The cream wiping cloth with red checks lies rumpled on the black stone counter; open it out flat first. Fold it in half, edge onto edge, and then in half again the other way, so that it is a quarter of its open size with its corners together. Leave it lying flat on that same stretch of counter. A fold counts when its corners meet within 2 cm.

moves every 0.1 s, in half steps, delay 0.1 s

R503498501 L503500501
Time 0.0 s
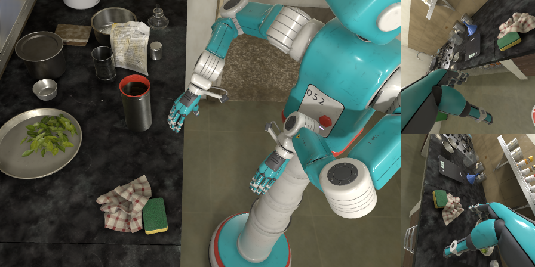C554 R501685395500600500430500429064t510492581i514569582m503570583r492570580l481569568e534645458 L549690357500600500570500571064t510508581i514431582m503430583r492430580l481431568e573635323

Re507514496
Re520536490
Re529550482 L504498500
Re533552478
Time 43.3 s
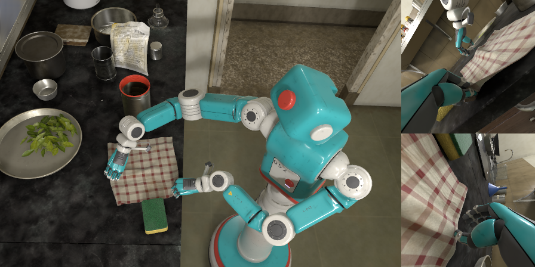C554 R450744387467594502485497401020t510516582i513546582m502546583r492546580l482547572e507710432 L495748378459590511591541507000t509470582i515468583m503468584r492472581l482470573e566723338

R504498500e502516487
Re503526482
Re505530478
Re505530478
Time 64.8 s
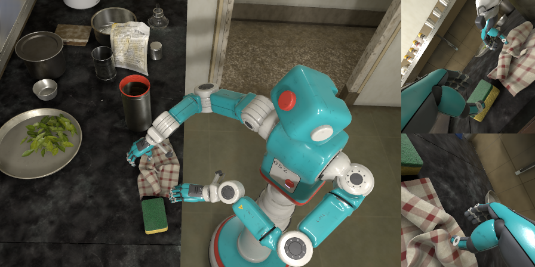C554 R469737398496600498409496458037t510507582i514555583m503554583r492555581l481556572e521715447 L498730365457590510589544490031t510489582i514449582m503449583r492448581l482448572e568710323

R537480562502468496500 L490510530500512484500t501490499i500505500m500503500
R539494565501466497500 L490512530500512484500t500497500i500502500m500501500
R542506561502466499500 L487512529500512484500t501488497i500507499m500505499
R541514557502466499500 L482520528498514485500t499504501i500499500m500501500
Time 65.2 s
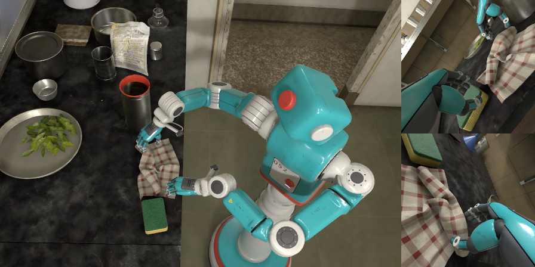C554 R477735411499600498422498438038t510507582i514555583m503554583r492555581l481556572e532719452 L496733372469594513593533482021t511482581i514453582m503451582r492451581l482450572e563707328

R540518551502468499500 L476526522498514485500
R531516540500474500500 L475526517497512488500
R524512528500482500500 L480520514497510490500
R514506515500490500500 L491512508
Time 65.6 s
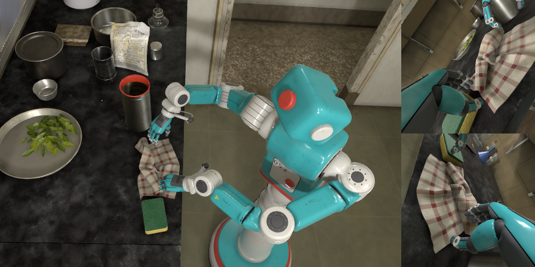C554 R483739420499600498435498424038t510507582i514555583m503554583r492555581l481556572e540721453 L490739376480597513593523473026t510487582i514451582m503452583r492451581l482450572e558705335

hold
hold
hold
hold
R503498501
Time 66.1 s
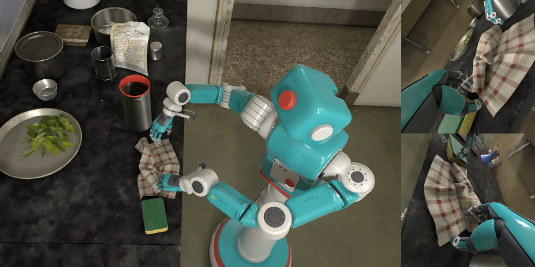C554 R484739420499600498436498423038t510507582i514555583m503554583r492555581l481556572e541721454 L490740376480597513593523472026t510487582i514451582m503452583r492451581l482450572e558705336

L505498501
hold
L504498500
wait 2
R500512500 L506512506495506503500t501495499i500501500m500501500r500502500l500502500
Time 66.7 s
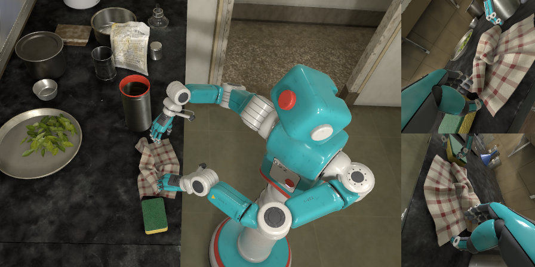C554 R484739420499600498436498423038t510507582i514555583m503554583r492555581l481556572e541721454 L490739376480597513593523472026t510487582i514451582m503452583r492451581l482450572e558705336

R499528498 L508526509490510506500t501487497i500505499m500503499
R499534498 L508530509488510507500t501494499i500501500m500501500e502524515
R497532499 L508530509490510506500t500503500i500501500e503528517
R500526500 L507528508i500499501e503526517
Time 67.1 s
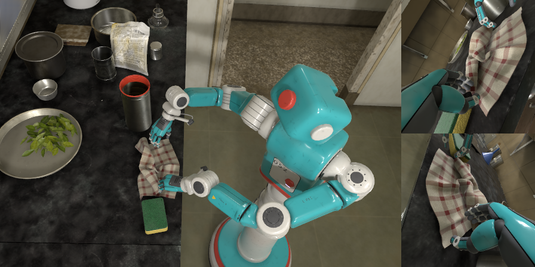C554 R483746420499600498436498423038t510507582i514555583m503554583r492555581l481556572e542723453 L491746378477597507590524464017t510480581i514453582m503453582r492453581l482451572e559709338

R502518499 L505524504497502499500e502520515
R502514499 L508512502497502495500
R503512501 L513504502496500489500t500501501
R503508501 L514504501494500483500
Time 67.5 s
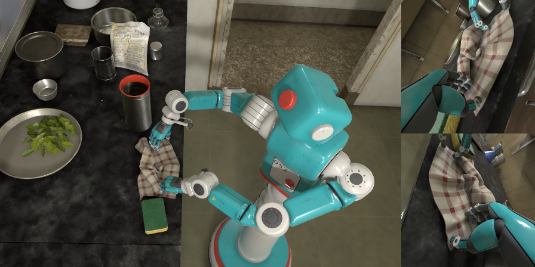C554 R482749420499600498436498423038t510507582i514555583m503554583r492555581l481556572e542724452 L492749378480598505590520462019t509482581i514453583m503453583r492453581l482452572e559711340

L517504501495500480500t501504502
L518504503494500478500t501506502
R503504501500500500500 L516504504493500481500t501508502
L511502503496500489500t501509501
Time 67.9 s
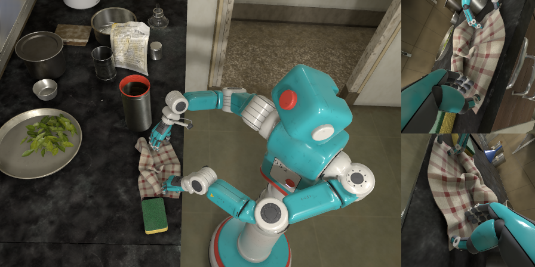C554 R482749420499600499436498423038t510507582i514555583m503555583r492555581l481556572e542724452 L495749379495600500592505461017t509480582i514453583m503453583r492453581l482452572e557708342

L507502500t501510501
Rt501499501 Lt502509501
Rm500501500 Lt502508501
hold
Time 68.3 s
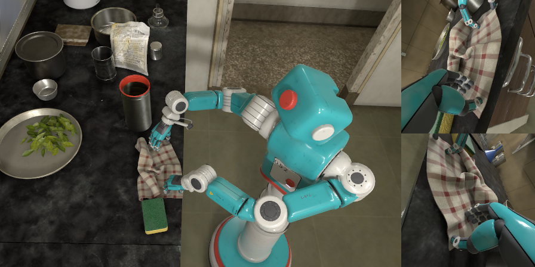C554 R482749420499600499436499423038t510507582i514555583m503555583r492555581l481556572e542724452 L495749379497600499592503461022t510485582i514453583m503453583r492453581l482452572e557708342

R503504501
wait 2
Rm500499500
hold
R503502501t500503500i500498500r500494500l500494500 Lt500498500i500503500m500501500r500506500l500506500
Rt501514498i500492499m500497499 L503504498t501489497i500507498m500503499
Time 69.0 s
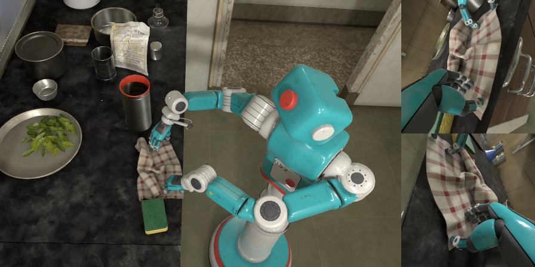C554 R482749420500600499436499423037t510507582i514554583m503555583r492554581l481555573e542724452 L495749379497600499592503461023t510486582i514454583m503453583r492454581l481453572e557708342

Rt501523494i500487498m500494499 Lt500495499i500503499m500501500
Rt502526493i500487498m500492499r500497499l500497500 Lt501486496i500506498m500503499r500503500l500503500
R503502498t502519493i500489498m500491499r500495499l500495500 L502502499t500501501i500499501m500500501
R504502500t500505499i500494499r500493500l500493500 Lt501493498i500504499m500502499
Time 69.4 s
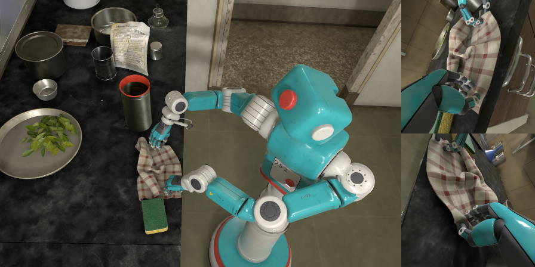C554 R482750420499600498436498423002t512532577i514541581m503546581r492548580l481549572e542724452 L495750379497600499592503461008t511476580i514460581m503456582r492460581l481458572e557708342

Rt499497502i500498500r500493500l500493500 L504502500t501487495i499508498m500505499r500502500l501502500
Rt499495503i500499501m500499501r500494500l501495500 Lt502485494
R503502501t499494503i500500501l501497500 L504502500t501492497i500505499
R503504501t499494502r500497500l500498500 Lt500497499i500504499m500501500r500503500l500502500
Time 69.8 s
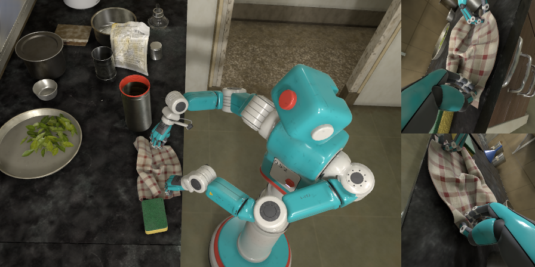C554 R482750420499600498436498423004t511527579i514540581m503543581r492540580l482542573e542724452 L495750379496600499592503461000t511471579i513462581m503460581r492461581l482460572e557708342

Rt500495502m500500501l500498500 L503504498t500499500i500502500m500500501l500503500
Ri500502501r500498500 Lt500501501
Rt500496501r500499500 Lt500502501i500501500l500501500
Rt500494502i500504501m500502501r500503500l500503500 Lt499504502i500499501m500499501r500498500l500498500
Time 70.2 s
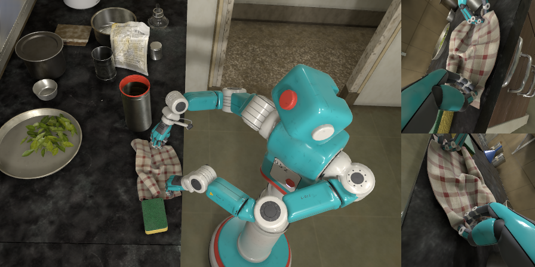C554 R482750420499600498436498423006t510525580i514539581m503543582r492538580l482540573e542724452 L495750379496600500592503461001t511472580i513463581m503461581r492464581l482463572e557708342

R503504501t499491502i500506501m500504501r500507500l500506500 Lt499507502i500496501m500498501r500495500l500495500
Rt499491502i500507501r500508500l500508500 Lt499508502i500495501m500497501r500494499l500494500
Rt500490502i500507501m500504501r500506500 L503502498t499508502
R503504501t500489502i501506501m500504501 Lt499509502i501495501m500497501r500498500
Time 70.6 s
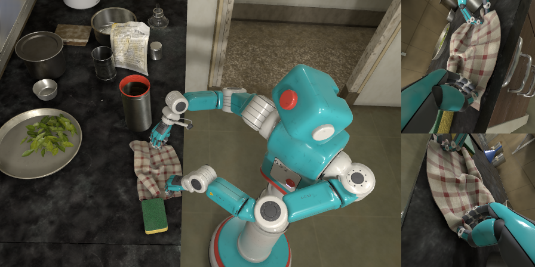C554 R482750420499600498436498423013t510522581i513544582m503545582r492546580l482547573e542724452 L496750379496600500592503461006t510475581i513460582m503459582r492458580l482457572e557708342

Rt500499501i500501501m500501501r500495500l500495499 L502504499t500501501i500499501m500500501r500505500l500505500
Rt501509498i500494499m500497500 Lt501491497i500505499m500503499
R503504501t502518493i500489497m500494498 Lt502482492i500509497m500505498
R503504501t503520491i500488496m500494498l500498500 Lt503481491i500510496m500506498
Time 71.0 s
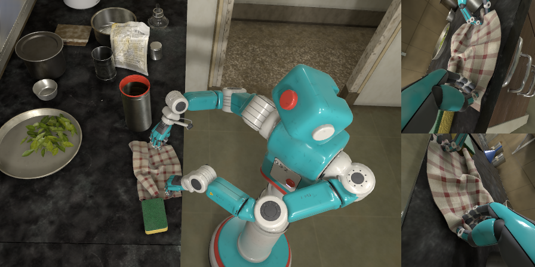C554 R482750420499600498436498423004t511528579i514540581m503543581r492541580l482543572e542724452 L495750379496600500592503461000t511470579i514462581m503461581r491463580l482462572e557708342

Rt502515493i500491497m500495499r500498500l500498500 L504502500t502485492i500508497r500501500l500501500
Rr500498500 Li499509497r500501500
R504502500m500497499r500498500l500498500 Lt502485491m500505498r500502500l500501500
R504504500t501511494m500497499r500498500l500498500 Lt502486493l500502500
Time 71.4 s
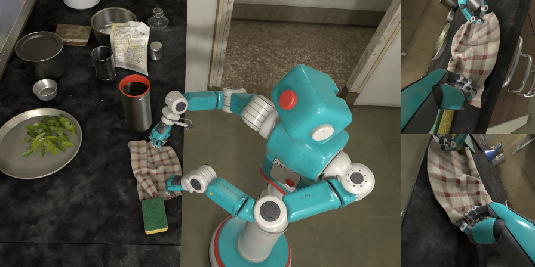C554 R482750420499600498436498423000t511531579i514540581m503540581r492539580l482541572e542724452 L495750379496600500592503461000t511470579i513462581m503462582r491464580l482463572e557708342

Rt500508496i499493498m500498500r500498500l500498500 Lt501488494i500508497m500504499
Rt500505498i499494499 Lt501491496i500506498m500503499r500501500
Rt501510495i499491498m500497500 L503504498t502486492i500509496m501505498
Rt502514493i500489497m500496499r500499500l500499500 Lt502484491i500511496
R503504501t502515492i500489496
Rt502516491i500489496m500496498r500499500l500499500
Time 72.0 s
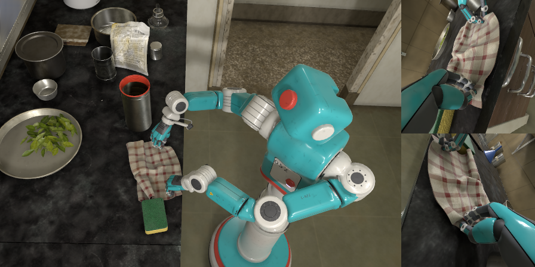C554 R482750420499600498436498423000t511530580i514540582m503539582r492537580l481538572e542724452 L495750379496600500592503461000t512470580i515463582m503462582r491466580l482464572e557708342

Ri499488496m500495498r500499500l500499500 Lm500506498
Rr500499500
Lt501483491r500501500l500501500
Rr500499500l500499500 Lt501483490
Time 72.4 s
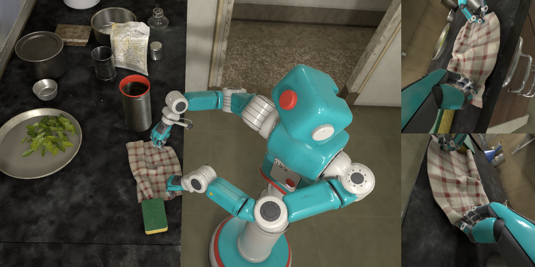C554 R482750420499600498436498423000t512530580i515539582m502538581r492536580l481537572e542724452 L495749379496600500592503461000t512470580i515463582m503462582r491466580l482465572e557708342

Rt501517490
Lt501482490
hold
R503498501501502502500 L502498499501500502500
R500488500500506504500 L499486498503498510500
R497474499499510510500i498487495 L499474498506496517500i497511495m500506497
R497464499498512513500t502515491r500499500 L499462498508496521500r500501500l500501500
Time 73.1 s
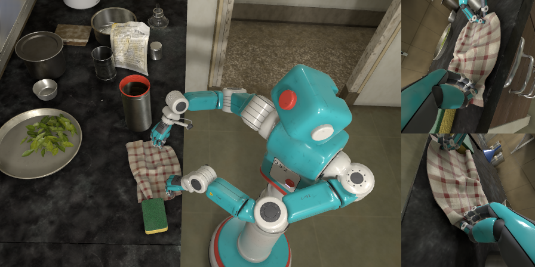C554 R482748420497600498434496425000t511532579i515540583m502538581r492535580l481536572e543724452 L494748379492600501592508462000t512470580i516463582m503463582r491467580l482465572e558709340

R496458500497514514500 L498458497509496523500
R494458501497516514500i500486494 L496460498510496524500
R493460500498516513500 L495460499510498524500i502512495
R493460500498514513500 L495460499510498524500
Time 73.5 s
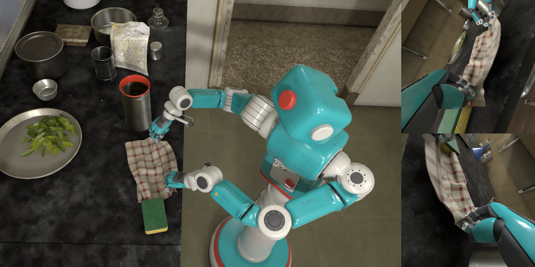C554 R480740420487599497427488433000t510532579i513541583m502538581r492534580l481536572e543724452 L493740379475597508590526466000t510469580i511463582m503464582r491468580l482466572e560709335

R491454501497514514500 L492456498510496524500m500505498
R488444500497516514500 L486448497511496526500e500490493
R481434500498516515500 L481438495509496527500e494470490
R476426498496516516500 L476426496510496529500e488464496
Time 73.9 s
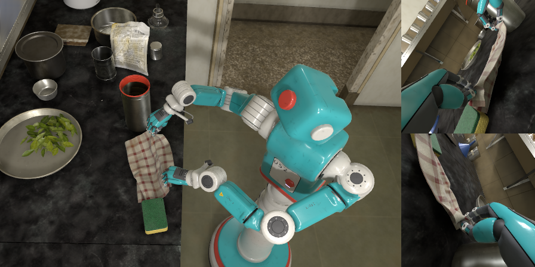C554 R477729420477597497422480441000t510532579i513541583m502538581r492534580l481536572e540723452 L489729378458590514585544471000t511470580i511463582m503464582r491468580l482466572e560707333

R471420499496518516500 L472420496511494530500e488462500
R471416499496518516500 L469418495513494529500e489462504
R471414499497518518500 L472418496513496529500e488464507
R471414499497518518500 L471416494511496530500e487466513
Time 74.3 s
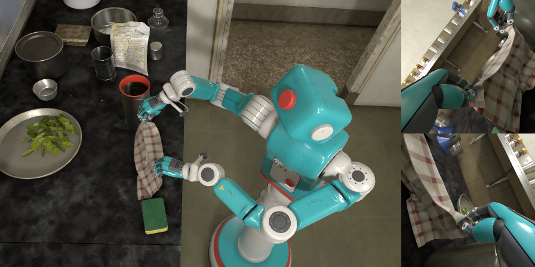C554 R470712420465594499418469452000t510532579i513541583m502538581r492534580l481536572e530717452 L482712377440577519574563479000t511470580i511463582m503464582r491468580l482466572e558699333

R473416498496518516500 L471416494511496530500e487466517
R474418499496518516500 L472420496511496530500e486470523
R476426498498516515500 L475428497509496527500e486476527
R481440500498514513500 L482442497508496521500e488480523
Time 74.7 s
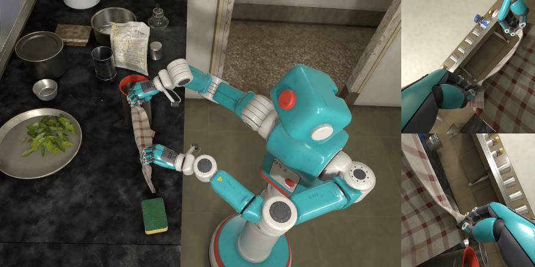C554 R463695420454589502417458464000t510533579i513541583m502538581r492534580l481536572e521707451 L475695377424561523559579486000t511470580i511463582m503464582r491468580l482466572e556692336

R488458500498508508500 L489460497506498513500
L497482499504498507500
hold
hold
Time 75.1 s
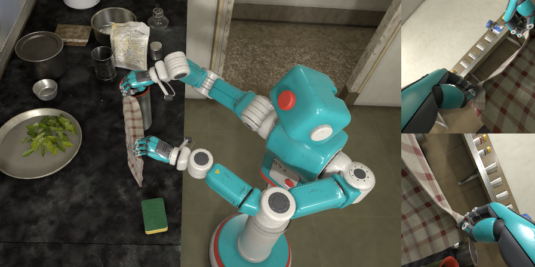C554 R460688420450587503417454469000t510533579i513541583m502538581r492534580l481536572e519704450 L472688376419553524553584491000t511469580i511463582m503464582r491468580l482466572e555691338

hold
R503498501
hold
hold
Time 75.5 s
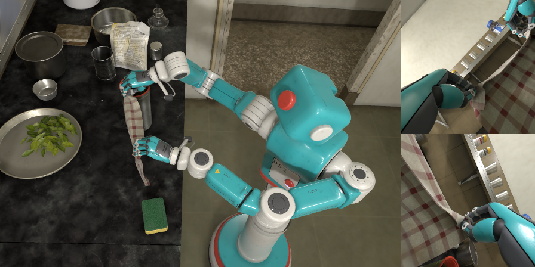C554 R460688420450587503417454469000t510533579i513541583m502538581r492534580l481536572e519704450 L472688376419553524553584491000t511469580i511463582m503464582r491468580l482466572e555691338

hold
hold
hold
hold
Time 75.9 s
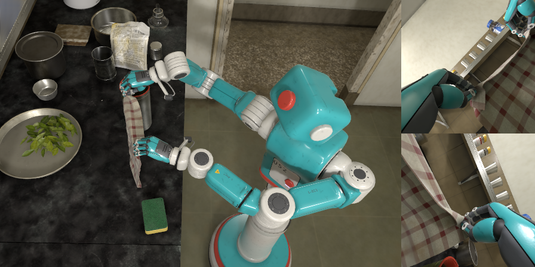C554 R460688420450587503417454469000t510533579i513541583m502538581r492534580l481536572e519704450 L472688376419553524553584491000t511469580i511463582m503464582r491468580l482466572e555691338

hold
hold
hold
hold
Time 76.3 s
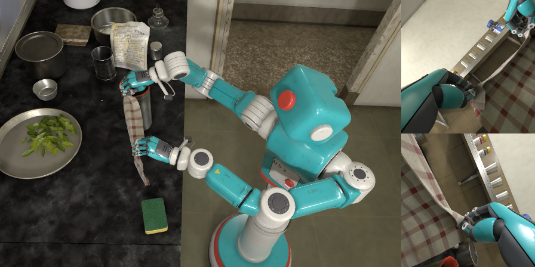C554 R460688420450587503417454469000t510533579i513541583m502538581r492534580l481536572e519704450 L472688376419553524553584491000t511469580i511463582m503464582r491468580l482466572e555691338

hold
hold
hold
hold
